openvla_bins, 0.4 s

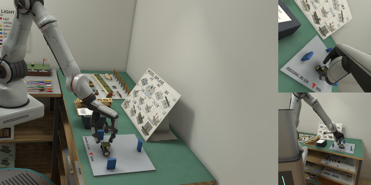R -161 217 1334, -3 100 5, 93 1 36, 21, tips 22 36 176, 22 97 178, 9 61 105, -14 57 94, -31 55 84. Base. Camera 793, 16 -91 -38

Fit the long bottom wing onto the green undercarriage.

129 121 126 128 128 128 40 128 128 128 128 128 128 128 128 128 128 128 128 128 128 128 128 128 128
